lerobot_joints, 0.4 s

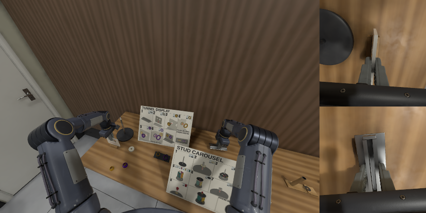R joints 14 57 -14 60 -8 56 78, 589 -404 44, 0 0 -100, -100 8 0, 22. L joints 29 45 13 72 -33 61 -109, 542 414 101, 0 0 -100, -97 25 0, 5. Torso joints 594. Base. Camera 63 7 773, 81 7 -59, 9 -100 0
{"right_j1.pos": 14.0, "right_j2.pos": 57.5, "right_j3.pos": -14.1, "right_j4.pos": 59.8, "right_j5.pos": -8.4, "right_j6.pos": 56.3, "right_j7.pos": 77.8, "right_grip.pos": 20, "left_j1.pos": 29.3, "left_j2.pos": 44.8, "left_j3.pos": 13.3, "left_j4.pos": 72.4, "left_j5.pos": -32.8, "left_j6.pos": 60.5, "left_j7.pos": -108.9, "left_grip.pos": 5, "t1.pos": 593.6, "forward.pos": 0.0, "left.pos": 0.0, "turn_left.pos": 0.0}

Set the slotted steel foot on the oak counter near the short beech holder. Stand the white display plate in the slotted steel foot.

{"right_j1.pos": 5.1, "right_j2.pos": 42.4, "right_j3.pos": -14.2, "right_j4.pos": 74.0, "right_j5.pos": -11.5, "right_j6.pos": 59.5, "right_j7.pos": 84.6, "right_grip.pos": 0, "left_j1.pos": 28.3, "left_j2.pos": 41.1, "left_j3.pos": 14.3, "left_j4.pos": 71.2, "left_j5.pos": -31.4, "left_j6.pos": 65.5, "left_j7.pos": -109.8, "left_grip.pos": 0, "t1.pos": 594.0, "forward.pos": 0.0, "left.pos": 0.1, "turn_left.pos": 0.0}
